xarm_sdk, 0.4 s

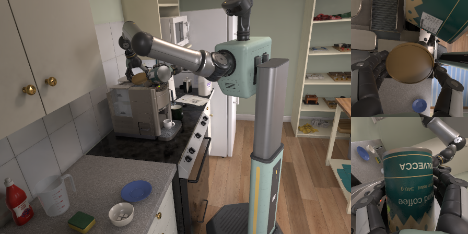R 552 147 425, -29 95 10, 25 -2 97, 92, tips 0 -56 145, 23 53 147, 0 54 146, -23 52 147. L 564 301 445, 15 -36 -92, -92 -40 0, 101, tips 0 61 145, 23 -52 147, 0 -58 147, -23 -54 147. Base. Camera -552 1174 790, 64 -65 -41, -74 -67 -9
right.set_servo_cartesian([552.4, 147.4, 424.5, 84.3, -13.3, -161.9])
right.set_gripper_position(622)
right.move_thumb(0.0, -55.9, 144.9)
right.move_index(23.0, 53.0, 146.7)
right.move_middle(0.0, 54.1, 146.5)
right.move_ring(-23.0, 52.1, 146.6)
left.set_servo_cartesian([564.1, 300.6, 444.6, 179.8, -23.3, -66.6])
left.set_gripper_position(680)
left.move_thumb(0.0, 60.6, 145.4)
left.move_index(23.0, -52.4, 146.7)
left.move_middle(0.0, -57.9, 146.6)
left.move_ring(-23.0, -54.4, 147.0)
base.move(0.0, 0.0, 0.0)

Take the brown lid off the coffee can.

right.set_servo_cartesian([544.2, 148.4, 419.8, 87.7, -6.1, -162.4])
right.set_gripper_position(521)
right.move_thumb(0.0, -16.9, 140.0)
right.move_index(23.0, 31.1, 145.8)
right.move_middle(0.0, 32.2, 145.6)
right.move_ring(-23.0, 29.2, 145.5)
left.set_servo_cartesian([564.1, 300.4, 444.8, 179.8, -23.3, -66.6])
left.set_gripper_position(579)
left.move_thumb(0.0, 24.4, 144.0)
left.move_index(23.0, -37.3, 146.4)
left.move_middle(0.0, -33.8, 146.7)
left.move_ring(-23.0, -35.4, 146.8)
base.move(-0.1, 0.1, 0.0)
